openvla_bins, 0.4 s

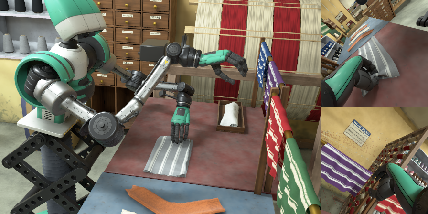R 253 -102 1144, 68 72 16, 71 -58 -39, 32, tips 15 24 124, 21 70 125, 4 70 125, -13 71 122, -27 73 110. L 64 136 1490, -6 95 31, 21 -29 93, 11, tips 16 -38 122, 21 -62 124, 4 -65 124, -12 -62 122, -28 -64 109. Base. Camera 1513, 3 -92 -39

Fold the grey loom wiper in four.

128 128 128 128 128 128 85 128 128 128 128 128 128 128 128 128 128 128 128 128 128 128 127 130 127 128 128 128 0 128 120 126 128 132 127 128 131 128 128 130 128 128 129 128 128 128 128
